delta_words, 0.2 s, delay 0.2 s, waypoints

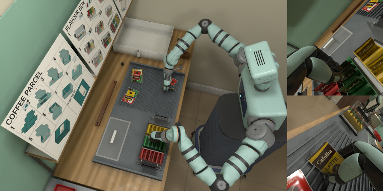R 185 1312 868, 1 100 1, -25 1 -97, 20, tips 13 19 105, 18 52 106, 3 52 106. L 93 1234 476, -2 100 3, 97 2 -23, 4, tips 13 -29 105, 17 -45 106, 3 -46 105. Base. Camera 1343, 2 85 52, 100 -2 0

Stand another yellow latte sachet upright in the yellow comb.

R left 1 tipnear 1 close 8t500499500i500490499m500491500 L up 30 open 5t500501499i500492501m500496500 B500500500
